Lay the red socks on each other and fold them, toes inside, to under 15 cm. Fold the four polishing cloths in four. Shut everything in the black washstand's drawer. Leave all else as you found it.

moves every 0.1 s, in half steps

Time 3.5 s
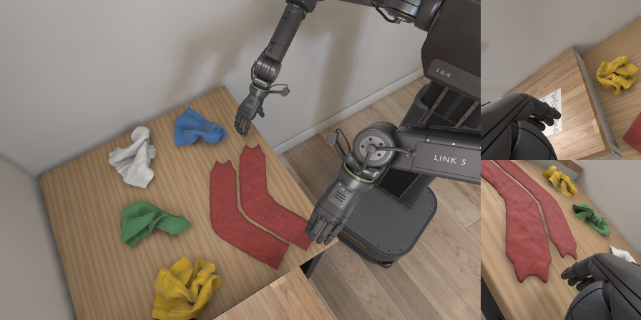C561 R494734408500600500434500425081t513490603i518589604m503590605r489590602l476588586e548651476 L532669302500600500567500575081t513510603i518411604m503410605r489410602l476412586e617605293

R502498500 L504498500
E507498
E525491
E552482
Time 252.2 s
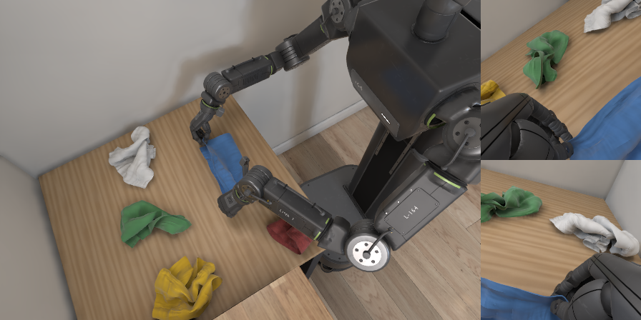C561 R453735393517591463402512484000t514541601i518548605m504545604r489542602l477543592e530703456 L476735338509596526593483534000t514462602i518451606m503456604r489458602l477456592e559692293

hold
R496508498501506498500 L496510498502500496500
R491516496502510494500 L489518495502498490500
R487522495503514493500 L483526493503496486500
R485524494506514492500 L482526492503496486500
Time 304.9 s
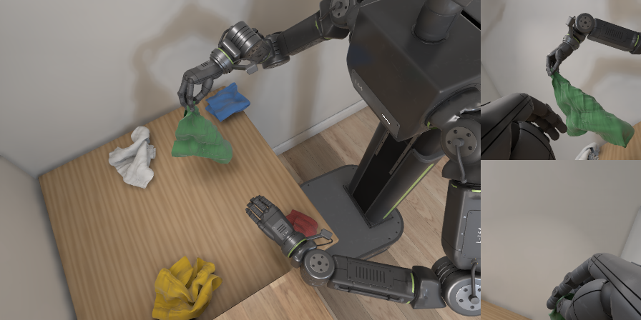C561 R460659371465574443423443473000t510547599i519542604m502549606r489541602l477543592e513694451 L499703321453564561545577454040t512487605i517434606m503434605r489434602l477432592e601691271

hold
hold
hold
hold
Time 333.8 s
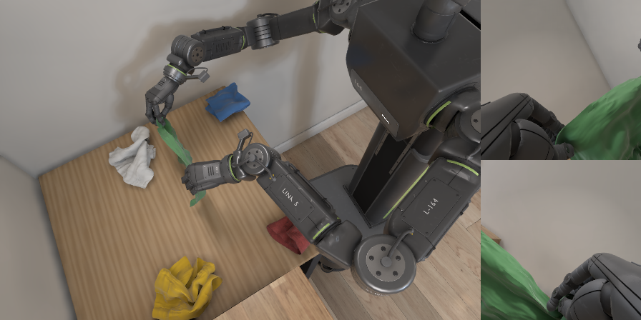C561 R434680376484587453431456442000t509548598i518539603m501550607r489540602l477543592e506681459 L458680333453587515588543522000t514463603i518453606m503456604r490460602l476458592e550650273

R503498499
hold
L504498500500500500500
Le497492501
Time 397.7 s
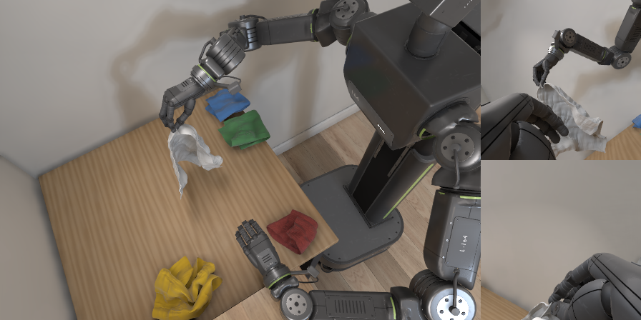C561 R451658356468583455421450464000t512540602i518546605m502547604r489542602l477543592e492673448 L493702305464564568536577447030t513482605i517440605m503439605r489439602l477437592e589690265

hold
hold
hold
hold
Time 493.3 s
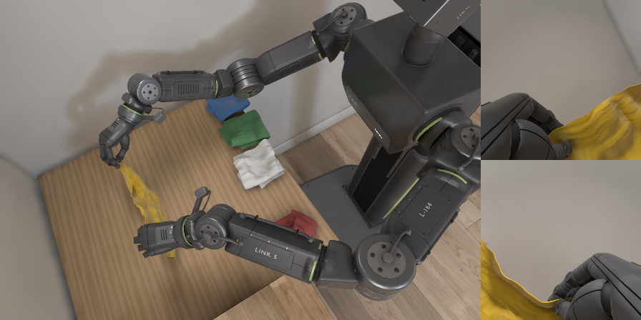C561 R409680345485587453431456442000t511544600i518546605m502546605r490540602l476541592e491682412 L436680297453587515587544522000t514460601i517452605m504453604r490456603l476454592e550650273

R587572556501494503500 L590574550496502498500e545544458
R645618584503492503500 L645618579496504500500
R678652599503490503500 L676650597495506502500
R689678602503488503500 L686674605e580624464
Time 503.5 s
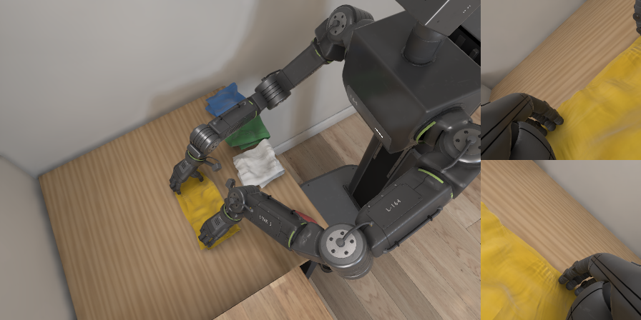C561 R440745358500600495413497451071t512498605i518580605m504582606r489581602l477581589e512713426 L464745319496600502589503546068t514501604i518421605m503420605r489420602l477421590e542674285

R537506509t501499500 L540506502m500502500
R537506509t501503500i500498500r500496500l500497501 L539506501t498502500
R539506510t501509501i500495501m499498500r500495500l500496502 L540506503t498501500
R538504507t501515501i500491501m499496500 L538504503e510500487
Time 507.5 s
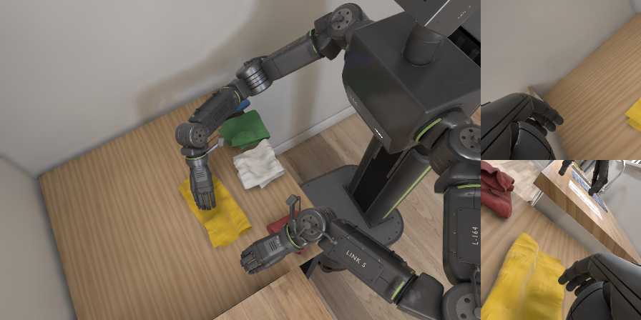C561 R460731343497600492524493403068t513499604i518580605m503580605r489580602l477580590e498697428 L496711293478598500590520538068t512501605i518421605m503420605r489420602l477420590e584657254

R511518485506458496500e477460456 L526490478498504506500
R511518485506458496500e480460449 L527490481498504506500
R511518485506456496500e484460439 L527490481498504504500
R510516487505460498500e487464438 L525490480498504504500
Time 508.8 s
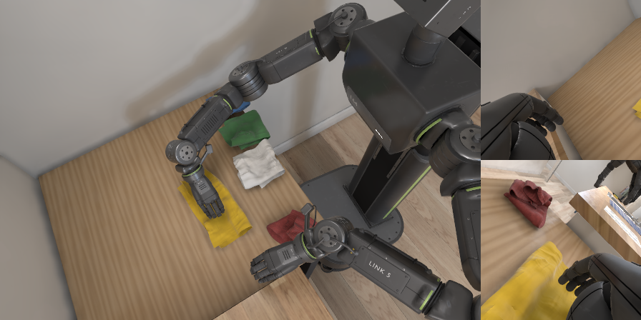C561 R462736339502600497555497416068t513499604i518580605m503580605r489580602l477580590e493687415 L502709288475597500590524535068t512501605i518421605m503420605r489420602l477420590e595656252

R506536507e500498500
R506538507e498496499
R506532507e501498498
R505524504
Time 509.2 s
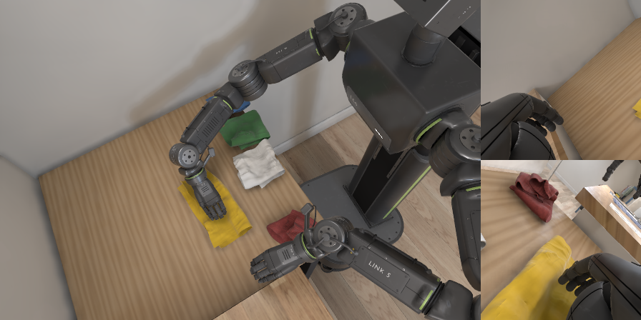C561 R463742340502600497555496416068t513499604i518580605m503580605r489580602l477580590e493687416 L502709288475597500590524535068t512501605i518421605m503420605r489420602l477420590e595656252

R503518503
R503514503
R501514503
R501512503
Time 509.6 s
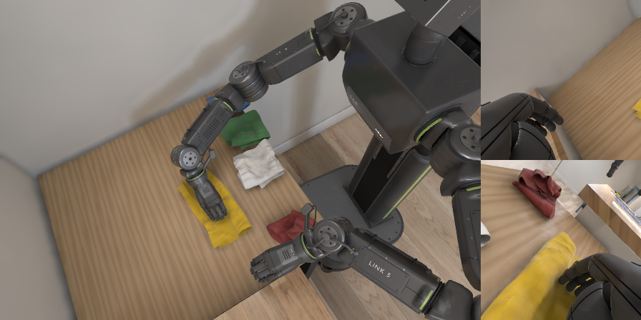C561 R463745340502600497555496416069t513499604i518580605m503580605r489580602l477580590e494688415 L502709288475597500590524535068t512501605i518421605m503420605r489420602l477420590e595656252

hold
hold
R501506503
hold
Rt499501501
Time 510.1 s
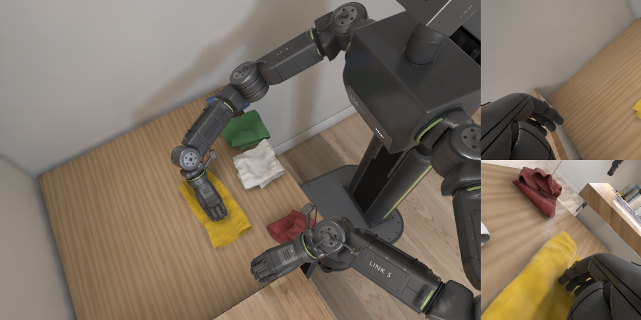C561 R463745340502600498555497416069t513498604i518580605m503580605r489580602l477580590e494688414 L502709288475597500590524535068t512501605i518421605m503420605r489420602l477420590e595656252

hold
Rt499503500i500498500m500497500r500498500l500499501
Rt500510501i500495501m500498500r500494500l500496502
Rt500523500i500489501m500495500
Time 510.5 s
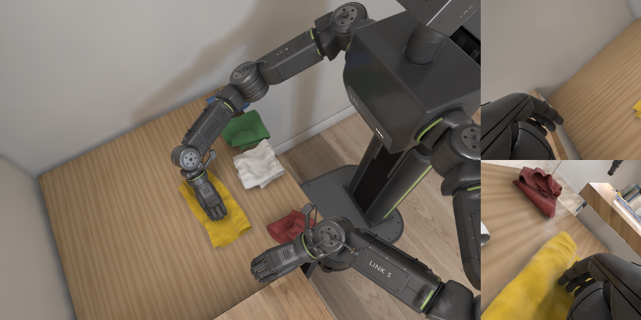C561 R463745340502600498555498416067t513499604i518578605m503578605r489578602l477579590e494688414 L502709288475597500590524535068t512501605i518421605m503420605r489420602l477420590e595656252

Rt501535496i499483500m500492499l500496501
Rt502537495i499484499m500492499
Rt502531492i500486498m500490499r500495500l500496500
Rt502516495i500487497m500486499r500490500l499493500
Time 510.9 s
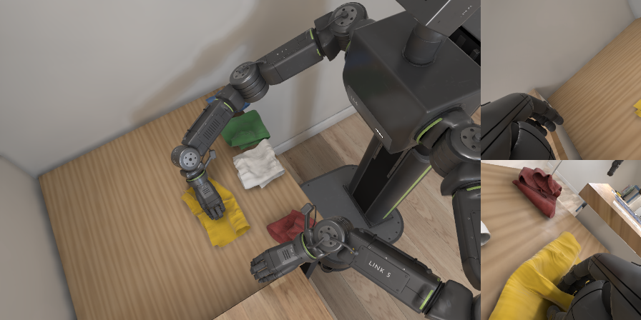C561 R463745340502600497555497416016t514536600i517561605m503568604r489572602l478571593e494688414 L502709288475597500590524535068t512501605i518421605m503420605r489420602l477420590e595656252

Rt500501499i500490498r500485500l499489499
Rt499493503i500495499r500485500l499487499
Rt499491504i500500501m500496501r500489500l500490499
Rt499491503i500502501m500499501r500495500l500496500
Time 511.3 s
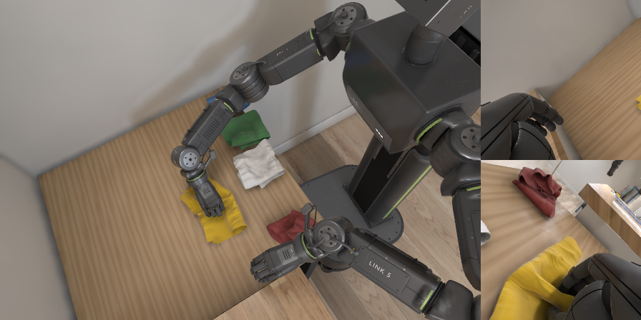C561 R463745340502600497555496416012t514532602i517554604m503558604r489556603l477557592e494688414 L502709288475597500590524535068t512501605i518421605m503420605r489420602l477420590e595656252

Rt499486503i500509502m500506501r500506500l500504501
Rt499478503i501516502m500512501r500511500l500514501
Rt499477502i501518501m500514501r500515500l499516500
Rt499477501i501516500m500510500r500511500l501511499
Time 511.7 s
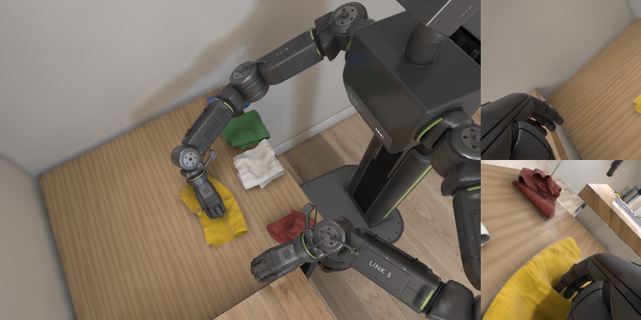C561 R463745340502600497555497416040t513517604i518569606m503570605r489568603l476571593e494688414 L502709288474597500590524535068t512501605i518421605m503420605r489420602l477420590e595656252

Rt500479500i500509499r500508499l501506498
Rt500482499i500502500
Rt500486499
Rt501498500r500497500l499500500
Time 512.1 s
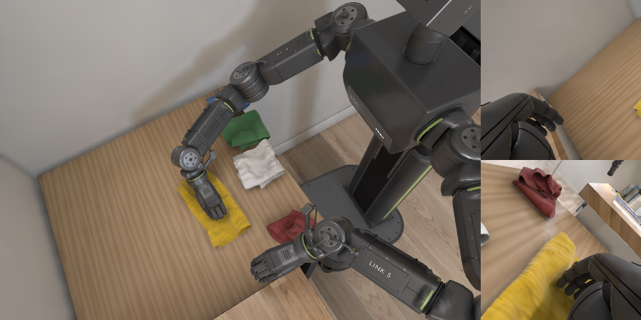C561 R463745340502600498555497416060t512500604i518574605m503573605r489573602l478573592e494688414 L502709288475597500590524535068t512501605i518421605m503420605r489420602l477420590e595656252

Rt501518500i500493500m501496500r500495500l499497499
Rt502534496i499486499m501492499
Rt504545489i499480497m500489498
Rt504539488i499482497m500489498r500496500l500498499
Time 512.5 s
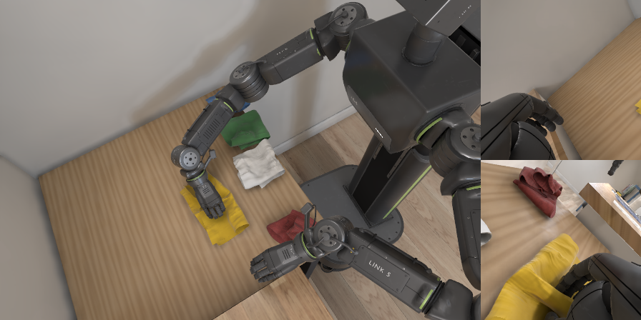C561 R463745340502600498555497416014t514535599i517559604m503564604r489568602l477569591e494688414 L502709288475597500590524535068t512501605i518421605m503420605r489420602l477420590e595656252

Rt502518494i500487497m500490499r500491500l500492500
Rt499497503i500495500r500488500l500489500
Rt499491505i500498500m500496501l500490500
Rt498487506i500501501m500500501r500497500l500497500 L501498503
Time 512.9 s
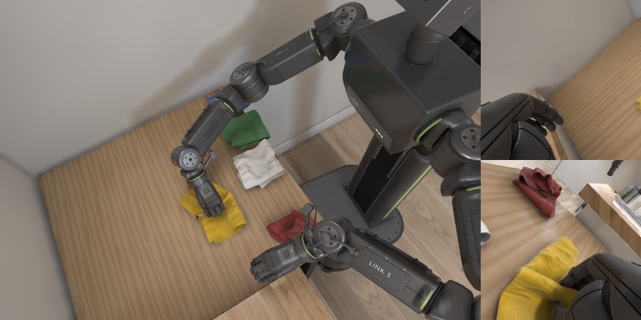C561 R463745340502600497555496416005t514537600i517554604m504557604r489557602l477558591e494688414 L502709288475597500590524535068t512501605i518421605m503420605r489420602l477420590e595656252

Rt498481505i501508501m500506501r500505500l500505501
Rt499478504i501512501m500509501r500509500l500510500
Rt499480503i501512502m500509502r500508500
Rt500481502i500510501m500507501r500505500
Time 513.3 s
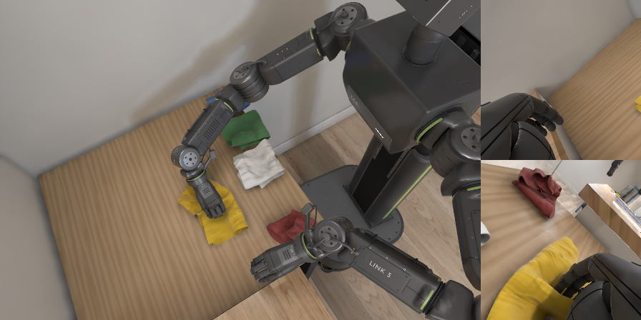C561 R463745340502600497555496416032t513521604i518565605m504565605r489565602l477567592e494688414 L502709288474597500590524535068t512501605i518421605m503420605r489420602l477420590e595656252

Rt500483501i500504500m500502500
Rt500484500i500501500m500501500
Rt500489500i500496500m500497500r500498500l500498500
Rt500505500i500497500m500499500r500495500l500496500
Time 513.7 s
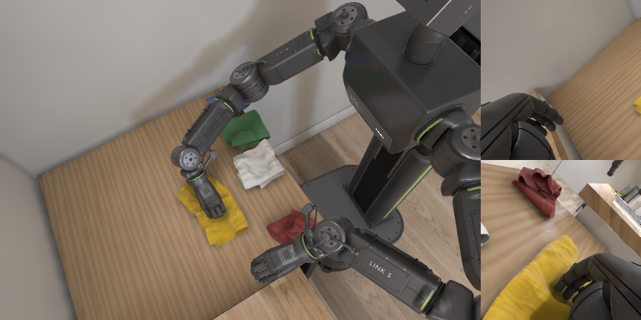C561 R463745340502600498555497416043t512510604i518566605m504566605r489565602l477567591e494688414 L502709288475597500590524535068t512501605i518421605m503420605r489420602l477420590e595656252

Rt501521497i500492499m500496499l500496500
Rt503533492i499487497m500494498r500497500
Rt504537487i499484496m500492498
Rt503523491m500492499r500497500l500496500
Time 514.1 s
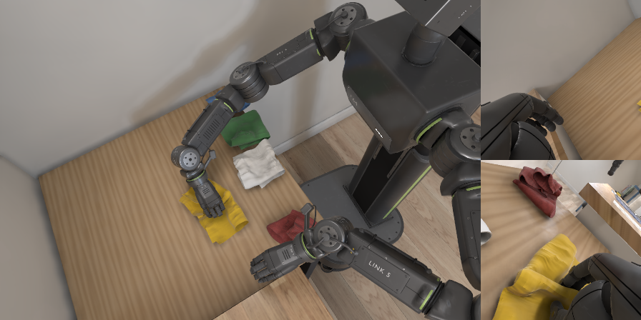C561 R463745340502600497555497416001t515542596i517554603m504558603r489562602l477564591e494688414 L502709288475597500590524535068t512501605i518421605m503420605r489420602l477420590e595656252

Rt500505499i500494499r500495500l500494500
Rt499497503i500497500r500494500l500494500
Rt499492505i500499501m500499501r500497500l500497500
Rt498485506i501503501m500501501r500501500l500501500
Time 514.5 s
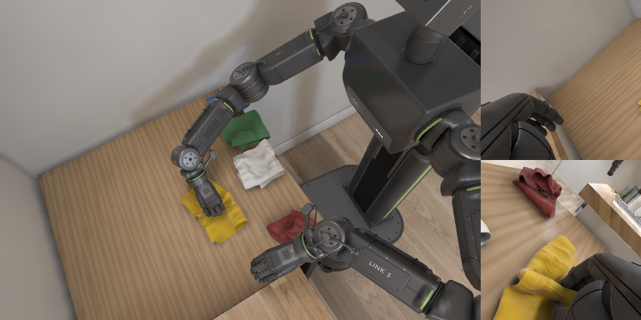C561 R463745340502600497555496416004t514538600i517553604m504556604r489556602l477558592e494688414 L502709288475597500590524535068t512501605i518421605m503420605r489420602l477420590e595656252

Rt498481506i501505502m500503502r500503500l500503500
Rt499484504i501506502r500503500l500503500
Rt499486502i500506501m500503501
Rt500487502i500505501m500503501
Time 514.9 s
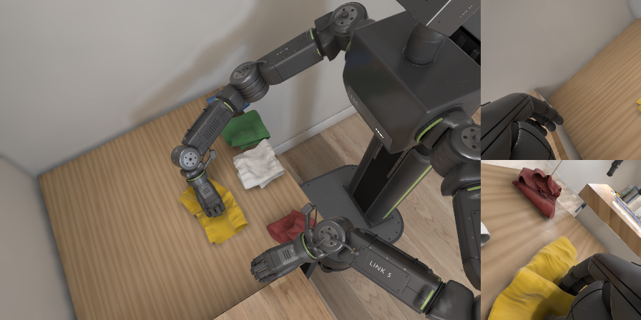C561 R463745340502600497555496416021t513525604i518559605m504559605r489559602l477561591e494688414 L502709288474597500590524535068t512501605i518421605m503420605r489420602l477420590e595656252

Rt500487501
Rt500494501i500499500m500499500r500498500l500498500
Rt500503500r500495500l500495500
Rt501512498i500493499m500496499
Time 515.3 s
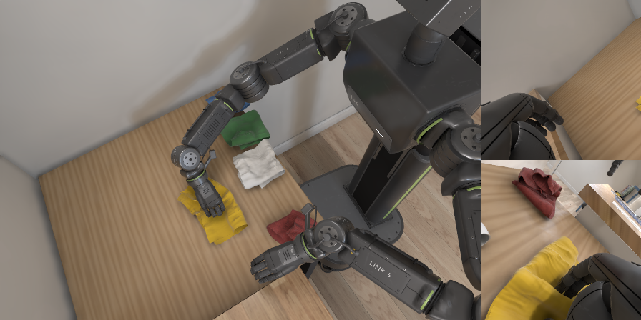C561 R463745340502600497555497416024t513522604i518559605m504559605r489556602l477558592e494688414 L502709288475597500590524535068t512501605i518421605m503420605r489420602l477420590e595656252

Rt502520494i500490497m500495498
Rt503525490i499487496m500493498r500498500
Rt503522490i499487496m500493498r500498500l500498500
Rt501512495i500492498r500498500
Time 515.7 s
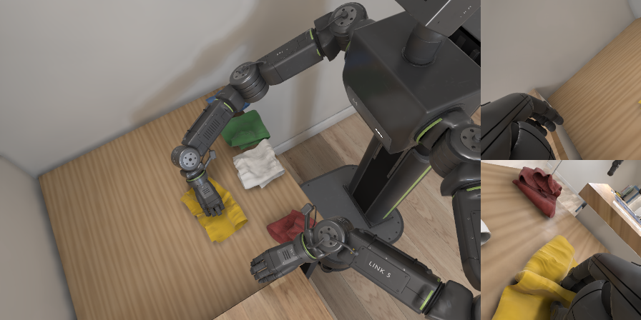C561 R463745340502600497555496416001t514539599i517551603m504553603r489553602l477555592e494688414 L502709288475597500590524535068t512501605i518421605m503420605r489420602l477420590e595656252

Rt502516492i500488496m500494498r500497500l500497500
Rm500494499r500497500l500497500
Rt503519489i499485494m500492498r500497500l500497500
Ri499484494
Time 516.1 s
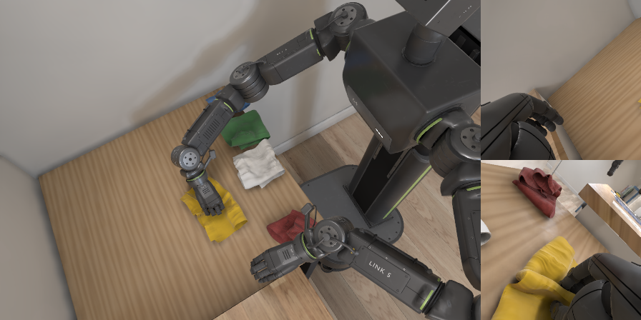C561 R463745340502600497555496416000t514540600i517552604m503551604r489551602l477552592e494688414 L502709288475597500590524535068t512501605i518421605m503420605r489420602l477420590e595656252

Rt503521488i499483494m500492497r500498500l500498500
Rr500498500
Rt503522487i500482493m501492497r500498500l500498500
Ri501481493r500498500
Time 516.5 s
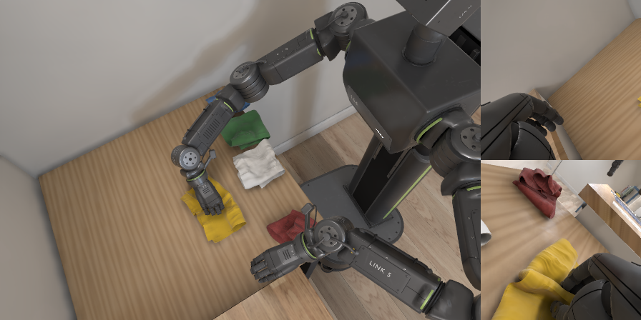C561 R463745340502600497555496416000t514540600i516552604m503551604r489549602l477550592e494688414 L502709288475597500590524535068t512501605i518421605m503420605r489420602l477420590e595656252

Rm501491497r500498500
Rt503522486l500499500
Rt502523486r500498499l500499500
Rm500490496r500498499
Ri495482492l500499500
Ri495481492r500498500
hold
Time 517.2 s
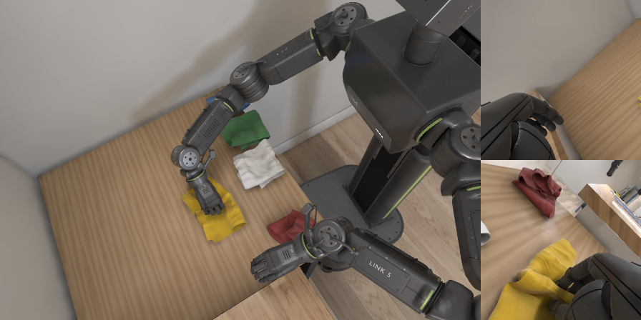C561 R463745340502600497554496416000t515540600i521551605m504551605r489548603l477548592e494688415 L502709288475597500590524535068t512501605i518421605m503420605r489420602l477420590e595656252

Rl500499500
hold
Rt502524485
hold
R503500503
R503490503
R503478503m500489495r501498499
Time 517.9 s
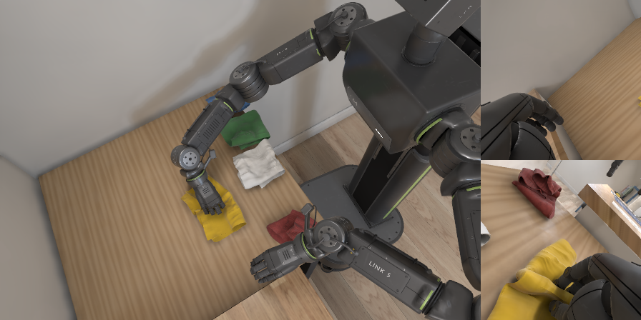C561 R463744340502600497555496416000t515540600i523551605m504551605r489547603l477547592e494688415 L502709288475597500590524535068t512501605i518421605m503420605r489420602l477420590e595656252

R501468503
R501464503
R503462503
R504458502497502501500r500499500l500499500
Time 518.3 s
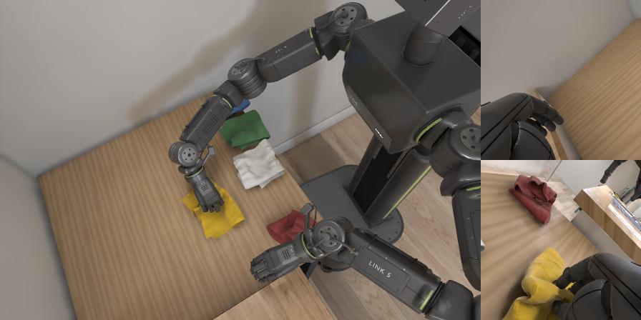C561 R463739340502600497555497416000t513542600i523548605m503551605r490546602l477547592e493686416 L502709288475597500590524535068t512501605i518421605m503420605r489420602l477420590e595656252

R504450502496506500500
R504444502491510501500
R504438502491512501500r500499500
R504436502489512500500
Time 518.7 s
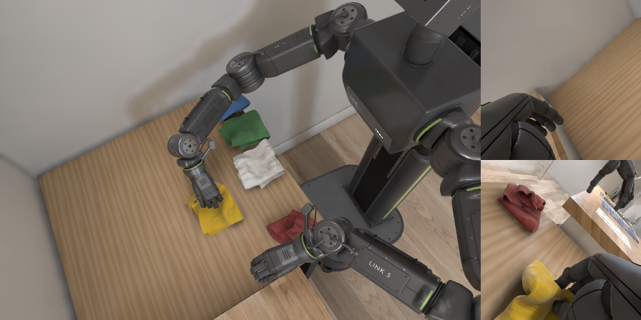C561 R463732340501600494551494414000t513542600i523548605m503551605r490546602l477546592e491685421 L502709288475597500590524535068t512501605i518421605m503420605r489420602l477420590e595656252

R504436502488512502500e491482533
R504438500488516502500
R505442498488524504500
R508446497486532503500
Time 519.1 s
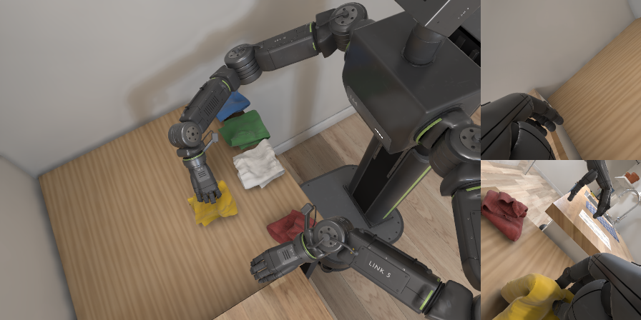C561 R463721339499599487541489410000t513543600i523548605m503551605r490545602l477546592e490682427 L502709288475597500590524535068t512501605i518421605m503420605r489420602l477420590e595656252

R510448498486536503500
R510448498484536502500
R510448498483536504500
R510446496483538504500t505522486
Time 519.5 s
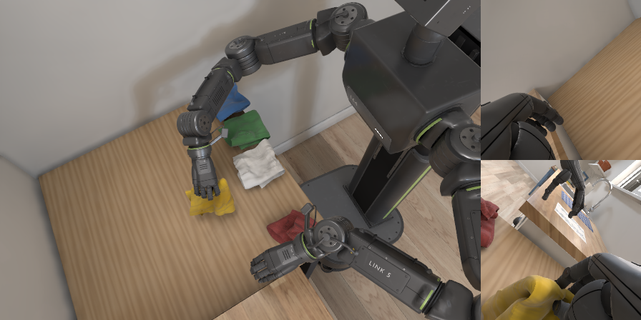C561 R464714338494598481525483405000t512543600i523548605m503551605r490545602l477546592e490681435 L502709288475597500590524535068t512501605i518421605m503420605r489420602l477420590e595656252

R512446496485538505500
R510456498488532504500
R507470499i494483492m501488495
Rr500499500
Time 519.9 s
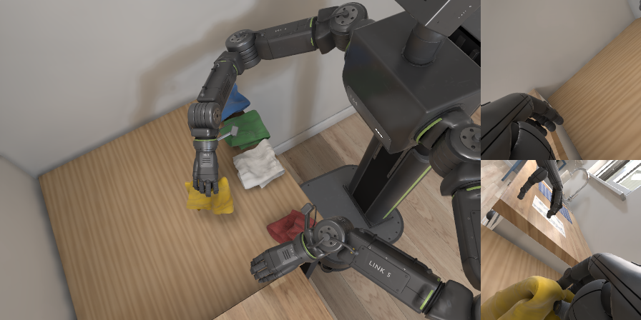C561 R465706337488596476508477403000t510543599i518549605m503552606r490545602l477546592e491680440 L502709288475597500590524535068t512501605i518421605m503420605r489420602l477420590e595656252

hold
Ri500481491
Ri501480491
hold
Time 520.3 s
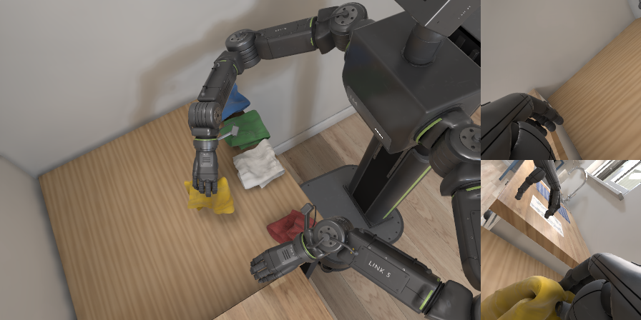C561 R465706337488596475507476403000t509543599i519549605m504553606r489546603l477546592e491679440 L502709288475597500590524535068t512501605i518421605m503420605r489420602l477420590e595656252

hold
Rm500486493l500499500
hold
hold
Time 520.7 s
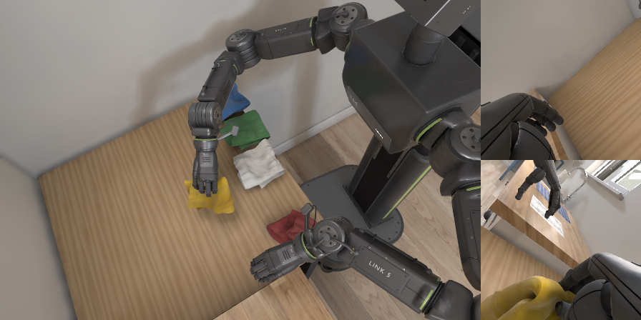C561 R465706337488596475507476403000t509543599i519549605m505553606r489546603l476546592e491679440 L502709288475597500590524535068t512501605i518421605m503420605r489420602l477420590e595656252

hold
hold
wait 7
R510500498498512499500
R516500493499526497500e498494504
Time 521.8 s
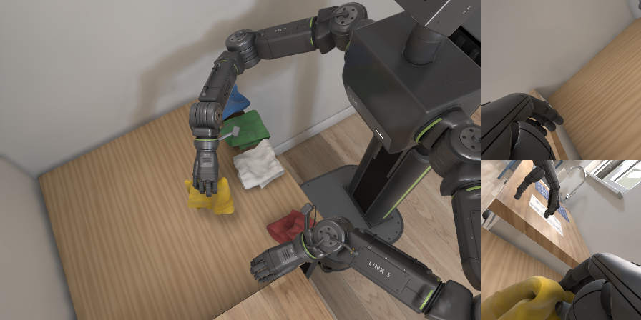C561 R466706337487596476504476403000t509543599i519549605m505553606r489546603l476545592e491680440 L502709288475597500590524535068t512501605i518421605m503420605r489420602l477420590e595656252

R522500489499536497500e499498502
R524498488499538497500
R524496488497540497500
R524498488497540497500
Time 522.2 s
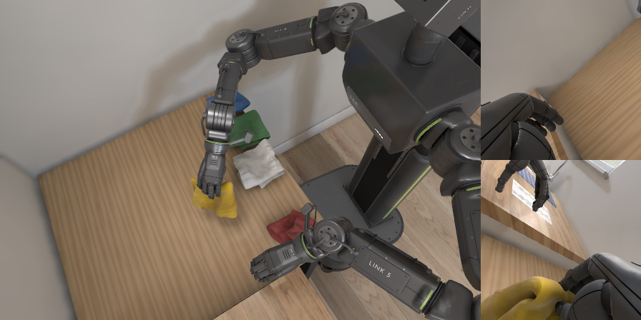C561 R469706335484596478484476404000t509543599i519549605m505553606r489546603l476545592e491680440 L502709288475597500590524535068t512501605i518421605m503420605r489420602l477420590e595656252

R525498487497542497500
R525498487499542497500
R525496487499542497500
R524496488499542497500
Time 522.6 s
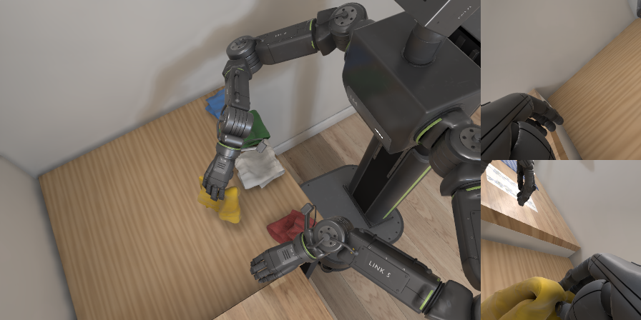C561 R473706333482597482462476411000t509543599i519549605m505553606r489546603l476545592e491683437 L502709288475597500590524535068t512501605i518421605m503420605r489420602l477420590e595656252

R524498488497540497500
R525500491495540496500
R525500493495540496500e506518466
R525500493495540496500e501508466
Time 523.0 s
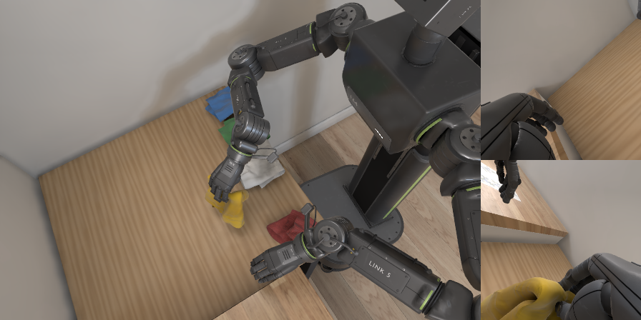C561 R476706331480597484443475422000t509543599i519549605m505553606r489546603l476545592e492687431 L502709288475597500590524535068t512501605i518421605m503420605r489420602l477420590e595656252

R525502493495538496500e496494464
R525500491495538496500e490478461
R528500490495538496500e473426461
R528500490495538496500e461368454
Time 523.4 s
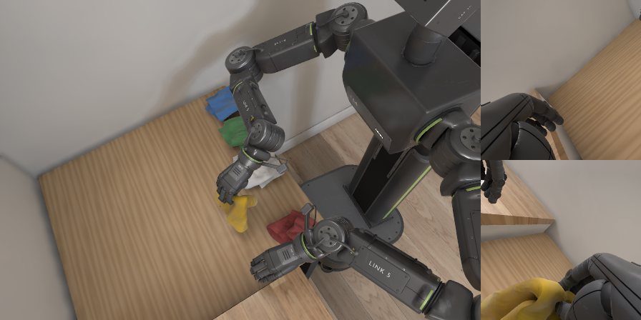C561 R480707329479597486427475436000t509543599i519549605m505553606r489546603l476545592e491683425 L502709288475597499590524535068t512501605i518421605m503420605r489420602l477420590e595656252

R525502493495538496500e463328444
R519502497495538496500e477324434
R509500504497530497500e493370449
hold
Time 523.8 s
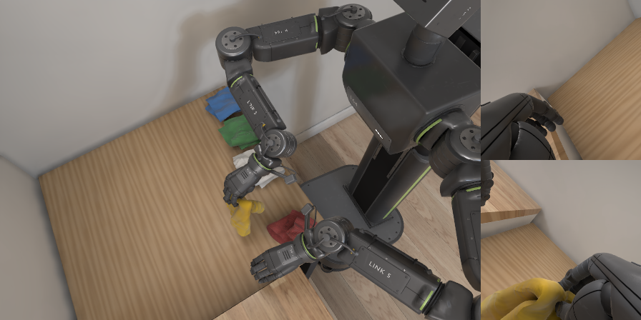C561 R483707328478597487417475451000t509543599i519549605m505553606r489546603l476545592e486658417 L502709288475597500590524535068t512501605i518421605m503420605r489420602l477420590e595657252

hold
hold
hold
hold
R502500501
